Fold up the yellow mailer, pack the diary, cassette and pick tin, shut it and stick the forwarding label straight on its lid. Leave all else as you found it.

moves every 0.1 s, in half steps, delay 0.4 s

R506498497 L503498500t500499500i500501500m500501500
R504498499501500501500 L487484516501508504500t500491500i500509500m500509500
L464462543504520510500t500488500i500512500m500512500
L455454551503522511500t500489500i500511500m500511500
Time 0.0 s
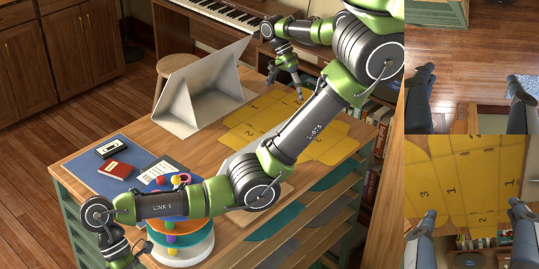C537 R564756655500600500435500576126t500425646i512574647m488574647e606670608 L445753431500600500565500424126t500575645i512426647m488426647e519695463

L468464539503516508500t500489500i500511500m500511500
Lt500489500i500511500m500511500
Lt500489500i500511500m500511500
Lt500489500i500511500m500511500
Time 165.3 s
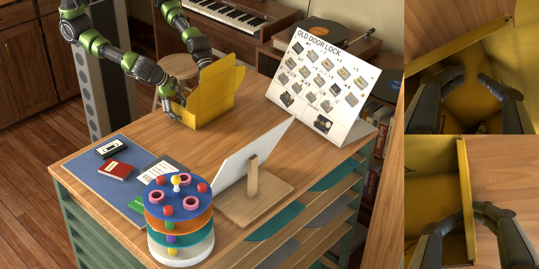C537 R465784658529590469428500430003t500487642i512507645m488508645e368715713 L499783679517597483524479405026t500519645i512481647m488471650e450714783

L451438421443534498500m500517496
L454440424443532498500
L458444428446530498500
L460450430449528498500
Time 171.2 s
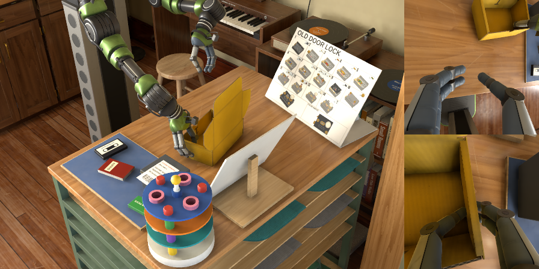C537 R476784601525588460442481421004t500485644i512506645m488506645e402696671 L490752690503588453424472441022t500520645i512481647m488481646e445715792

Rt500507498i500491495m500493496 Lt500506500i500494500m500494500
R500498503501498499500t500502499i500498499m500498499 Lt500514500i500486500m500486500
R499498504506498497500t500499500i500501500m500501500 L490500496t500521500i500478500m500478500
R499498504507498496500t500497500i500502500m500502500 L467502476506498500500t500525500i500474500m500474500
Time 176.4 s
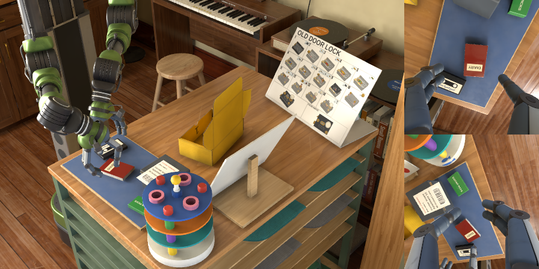C537 R417748544521598493411516456038t500472645i512527646m488527647e361704621 L413759589512599493451500413099t500559646i512442647m488442647e416699695

hold
hold
hold
hold
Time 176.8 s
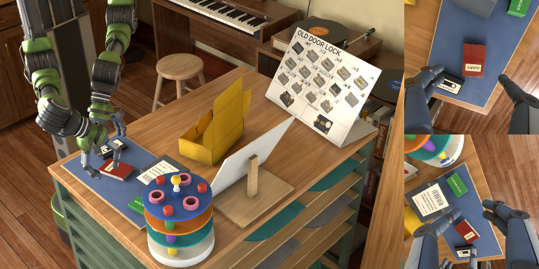C537 R417749542521597493411516456038t500472645i512527646m488527647e361704620 L412759588513599494451500413099t500559646i512442647m488442647e416699694

hold
L493530499
L487560496
L487588496
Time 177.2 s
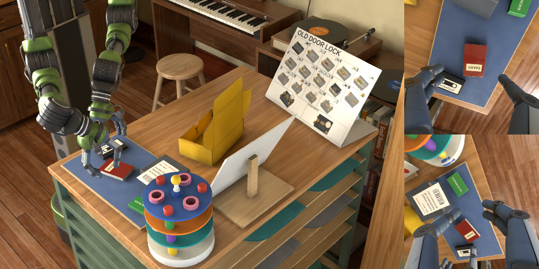C537 R417749543521598493411516456038t500472645i512527646m488527647e361704620 L412759589512599493451500413099t500559646i512442647m488442647e416699694

L493592499
L499570501
L500540503
hold
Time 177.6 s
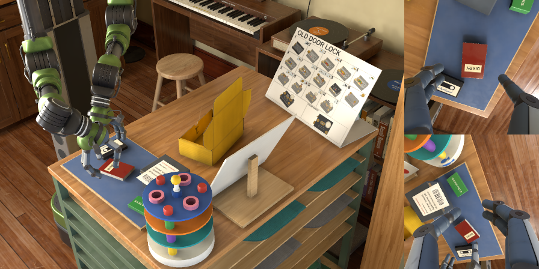C537 R417749542521597493411516456038t500472645i512527646m488527647e361704620 L411767588512599494451501413099t500559646i512442647m488442647e415698692

hold
hold
hold
hold
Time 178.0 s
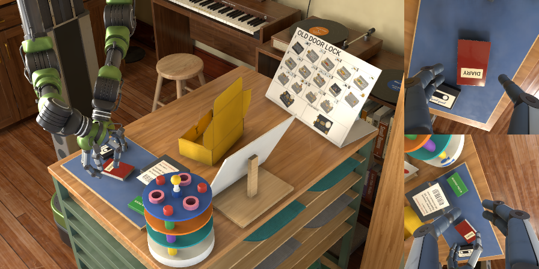C537 R417749542521597493411516456038t500472645i512527646m488527647e361704620 L411776587512599494451500413099t500559646i512442647m488442647e415696690

L500508503500498500500t500497500i500504500m500504500
L500518500t500496500i500505500
L500530500500496500500t500496500i500505500m500505500
L499536501t500496500i500505500m500505500
L499534501t500496500i500505500m500505500
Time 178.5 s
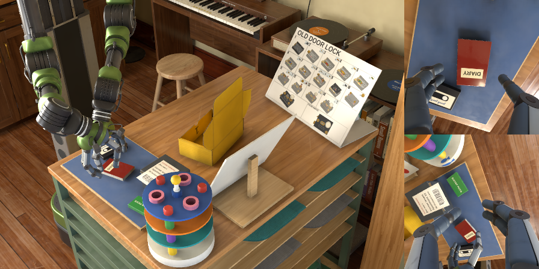C537 R417749543521597493411516456038t500472645i512527646m488527647e361704620 L411776587512599493452500413098t500558646i512443646m488443647e415696690

L500530503t500496500i500505500m500505500
L500518503t500496500i500505500m500505500
Lt500496500i500505500m500505500
Lt500496500i500505500m500505500
